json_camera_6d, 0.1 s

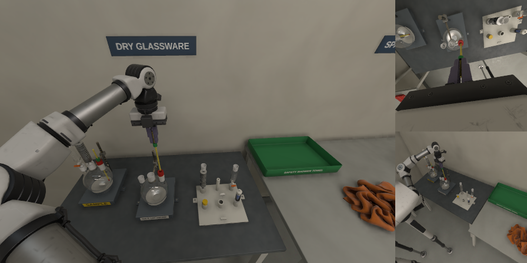R -162 29 552, 0 83 55, 100 -4 6, 5. Base. Camera 742, 0 -83 -56
{"arm": {"position": [-0.162, 0.029, 0.552], "rotation": [-0.074, -0.549, 0.832, 0.997, -0.043, 0.059], "gripper": 0.005}, "base": [0.000, 0.000, 0.000]}

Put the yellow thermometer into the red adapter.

{"arm": {"position": [-0.162, 0.049, 0.566], "rotation": [-0.074, -0.548, 0.833, 0.997, -0.046, 0.058], "gripper": 0.000}, "base": [0.000, 0.000, 0.000]}
